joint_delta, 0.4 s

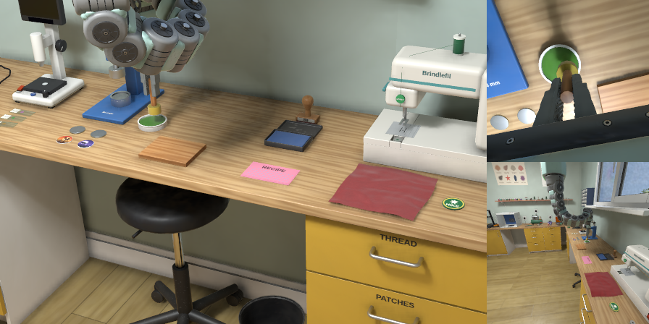R joints -123 6 31 29 72 -39 62, -54 385 111, 0 0 -100, 100 -4 0, 15. Torso joints 425. Camera 1068 -1290 996, -40 78 -49, 90 43 -5

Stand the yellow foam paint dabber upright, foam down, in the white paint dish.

R485500498498491502504486
